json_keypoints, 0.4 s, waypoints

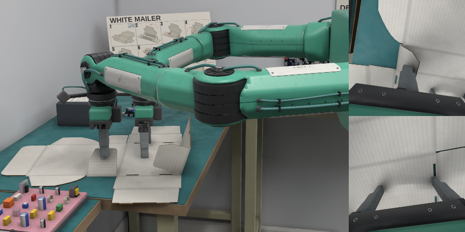R 641 -125 15, 0 0 -100, -1 -100 0, 109. L 732 32 57, 0 0 -100, -2 -100 0, 0. Base. Camera 549 1373 524, 1 -96 -27, -100 0 -2
{"right": {"points": [640.4, -124.6, 134.8, 641.5, -60.1, 14.8, 640.4, -189.3, 14.9]}, "left": {"points": [732.2, 32.6, 176.9, 732.3, 22.5, 56.9, 732.6, 42.5, 56.9]}, "base": [0.0, 0.0, 0.000]}

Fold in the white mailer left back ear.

{"right": {"points": [639.9, -124.6, 122.8, 639.9, -60.9, 2.2, 639.4, -190.6, 3.5]}, "left": {"points": [732.8, 6.5, 139.1, 732.9, -4.0, 19.1, 733.2, 16.0, 19.1]}, "base": [0.0, 0.1, 0.000]}
